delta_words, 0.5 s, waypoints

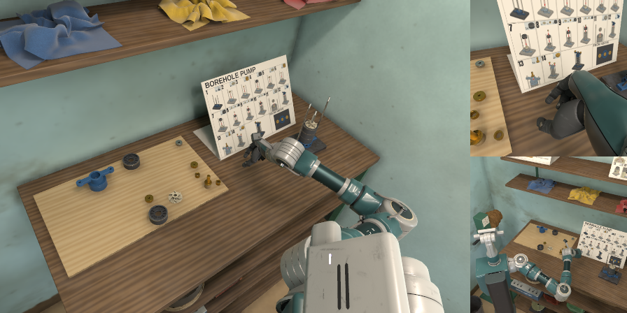R 130 787 738, -49 87 5, 10 0 100, 15, tips 15 26 125, 15 68 125, 6 43 74, -10 40 66, -22 39 60. Base. Camera 886, 8 72 69, 99 -12 0

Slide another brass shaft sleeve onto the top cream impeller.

R left 68 down 42 near 42 ccw 15 close 1t500501500i500499500m499500500r500500499l500500500 B500500500
